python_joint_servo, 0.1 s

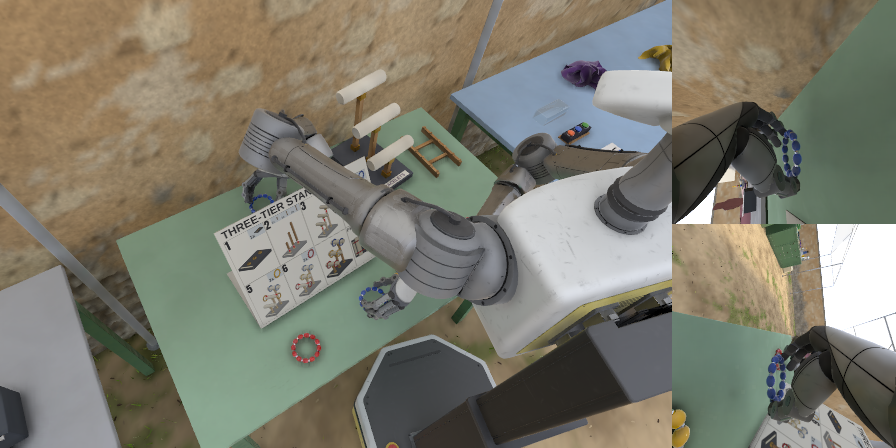R joints 56 13 -113 112 -13 -23 10, 226 234 73, 32 62 -71, -81 58 14, 63, tips 12 11 134, 25 95 135, 7 84 135, -11 84 132. L joints 75 47 -110 69 -122 85 -95, 599 457 63, -45 46 -76, -69 -73 -3, 63, tips 12 -11 134, 25 -97 135, 6 -84 135, -11 -86 131. Torso joints 839. Base. Camera -146 483 1038, 53 -18 -83, -27 -96 4
right.servo_j([0.969, 0.220, -1.965, 1.949, -0.223, -0.399, 0.175])
right.gripper.move(0.063)
right.move_thumb(0.012, 0.011, 0.134)
right.move_index(0.025, 0.095, 0.135)
right.move_middle(0.007, 0.084, 0.135)
right.move_ring(-0.011, 0.084, 0.132)
left.servo_j([1.302, 0.820, -1.917, 1.197, -2.131, 1.481, -1.656])
left.gripper.move(0.063)
left.move_thumb(0.012, -0.011, 0.134)
left.move_index(0.025, -0.097, 0.135)
left.move_middle(0.006, -0.084, 0.135)
left.move_ring(-0.011, -0.086, 0.131)
torso.move(0.839)
base.move(0.000, 0.000, 0.000)

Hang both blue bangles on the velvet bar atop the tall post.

right.servo_j([1.015, 0.303, -1.896, 2.037, -0.182, -0.365, 0.212])
right.gripper.move(0.049)
right.move_thumb(0.012, 0.016, 0.134)
right.move_index(0.025, 0.087, 0.135)
right.move_middle(0.007, 0.085, 0.135)
left.servo_j([1.339, 0.889, -1.845, 1.236, -2.032, 1.444, -1.707])
left.gripper.move(0.049)
left.move_thumb(0.012, -0.018, 0.133)
left.move_index(0.024, -0.088, 0.135)
left.move_middle(0.006, -0.085, 0.135)
